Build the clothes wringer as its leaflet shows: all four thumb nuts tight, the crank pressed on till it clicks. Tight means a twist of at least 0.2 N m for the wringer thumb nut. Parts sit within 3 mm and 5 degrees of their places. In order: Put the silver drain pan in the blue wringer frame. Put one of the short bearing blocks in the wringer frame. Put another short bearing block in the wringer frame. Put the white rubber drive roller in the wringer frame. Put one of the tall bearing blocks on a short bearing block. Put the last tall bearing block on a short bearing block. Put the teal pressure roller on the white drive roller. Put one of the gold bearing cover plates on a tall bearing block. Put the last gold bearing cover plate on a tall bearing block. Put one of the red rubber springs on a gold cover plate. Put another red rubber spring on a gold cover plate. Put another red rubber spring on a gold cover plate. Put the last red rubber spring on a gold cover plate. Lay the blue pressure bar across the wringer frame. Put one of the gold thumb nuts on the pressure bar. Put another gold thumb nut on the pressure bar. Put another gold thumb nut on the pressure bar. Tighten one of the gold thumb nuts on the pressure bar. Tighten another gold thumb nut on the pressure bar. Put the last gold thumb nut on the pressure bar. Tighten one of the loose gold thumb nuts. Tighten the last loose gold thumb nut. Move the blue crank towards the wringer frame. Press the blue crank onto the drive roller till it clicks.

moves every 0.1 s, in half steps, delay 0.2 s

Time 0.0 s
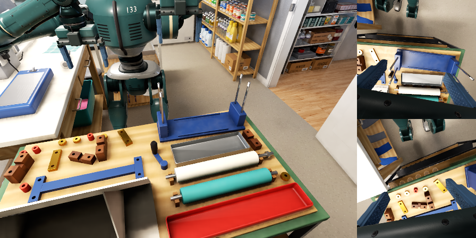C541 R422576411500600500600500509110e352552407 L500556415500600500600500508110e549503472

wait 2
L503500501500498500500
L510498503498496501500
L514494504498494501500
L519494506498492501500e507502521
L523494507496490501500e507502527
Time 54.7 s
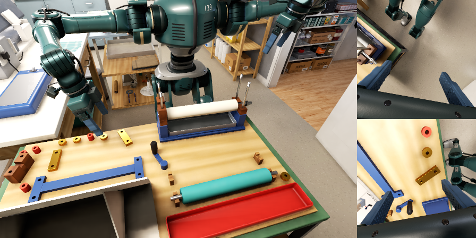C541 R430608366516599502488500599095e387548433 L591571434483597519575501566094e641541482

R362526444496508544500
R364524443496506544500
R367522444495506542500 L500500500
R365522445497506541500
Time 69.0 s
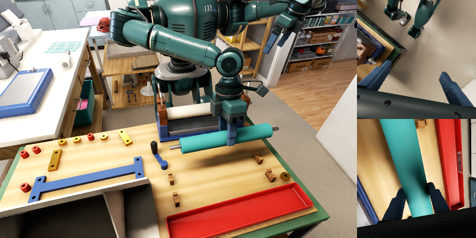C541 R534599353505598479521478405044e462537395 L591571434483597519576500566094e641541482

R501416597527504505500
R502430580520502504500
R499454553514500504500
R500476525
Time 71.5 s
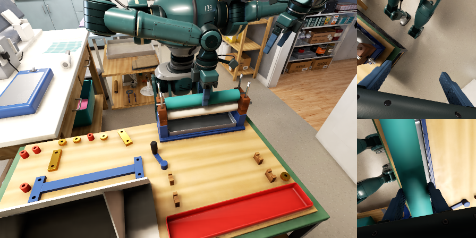C541 R521602394498600499520500402044e447534396 L591571434483597519576500566094e641541482

R500502500501502496540
R500502500501502497540
R500502500501500497540
R500502500501500497540
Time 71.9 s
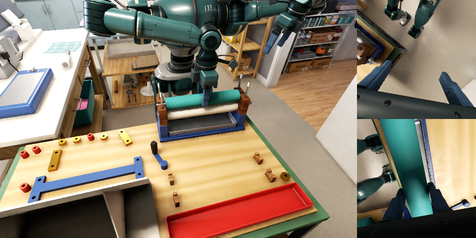C541 R521603394499600499519500402053e447534396 L590571434483597519576500566094e641541482

R500500500499500498533
R498500501500500500500
hold
R500500500
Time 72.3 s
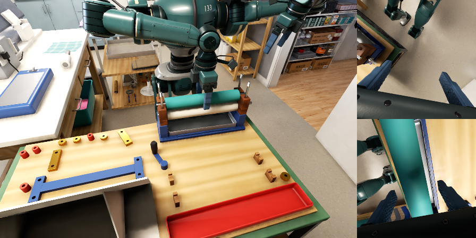C541 R521603394500600500520500402089e446534396 L590571434483597519576500566094e641541482

R500494500
R500470500
R491442499
R461430492500494500500
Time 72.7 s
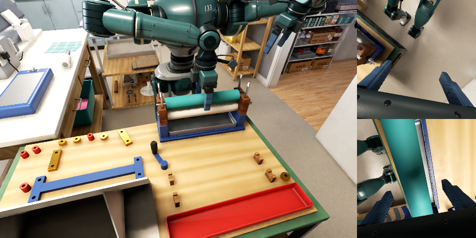C541 R521600394500600500520500402095e446533396 L591571434483597519576500566094e641541482

R425434485500488500500
R397444478500484500500
R384452476500482500500e393496539
R380456476500480500500e394502547
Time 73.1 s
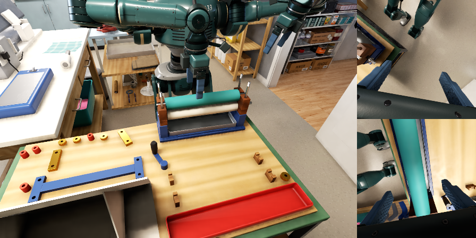C541 R507586391500600499527499404095e431529401 L590571434483597519576500566094e641541482

R376464477501480502500e399510551
R378490476501480502500
R382522475501480502500
R397562478501484502500
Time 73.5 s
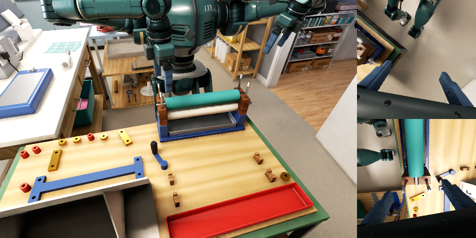C541 R481579386500600499540499409095e409532412 L590571434483597519575500566094e641541482

R418592484501488502500
R434610487501490502500
R439616487500490500500
R441618488498490501500e472536529
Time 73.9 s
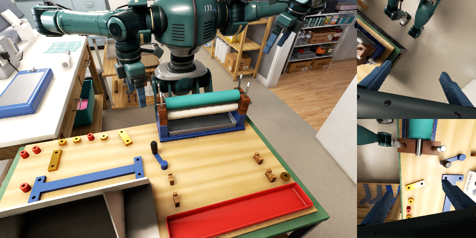C541 R462597382500600500550500413095e397544420 L591571434483597519575500566094e641541482

R444614490498492501500
R452596491500492500500
R464572493500494500500
R481538494
